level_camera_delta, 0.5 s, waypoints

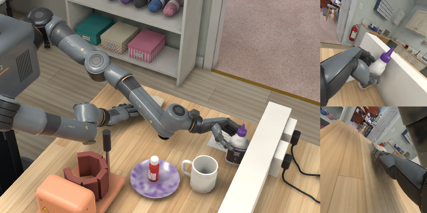R -86 1156 1180, 22 96 17, 75 -28 59, 28, tips 57 103 74, 33 143 97, 6 153 101, -22 146 95. L 300 1037 1003, 67 41 -61, -67 0 -74, 39, tips 16 -21 123, 26 -78 125, 6 -75 125, -15 -71 121. Camera 1982, 3 66 75, 100 -5 0

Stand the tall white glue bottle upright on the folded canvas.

R499503499499500502497i500499501m499495506r500500500 L488484509500500500482t502482496i499511499m500509498r500502500
